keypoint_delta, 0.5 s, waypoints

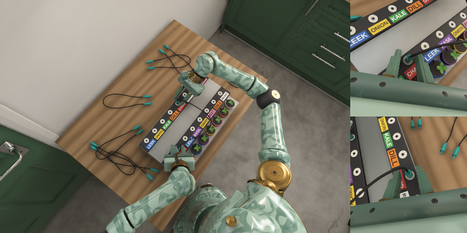R 63 921 393, -50 72 -48, -69 0 72, 30. L 55 923 178, -2 70 71, 100 -1 5, 30. Base. Camera 1030, 5 95 32, 100 -5 0

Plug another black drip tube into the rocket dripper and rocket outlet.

R537414541492499505497500509 L498397460498500500498500499 B500500500
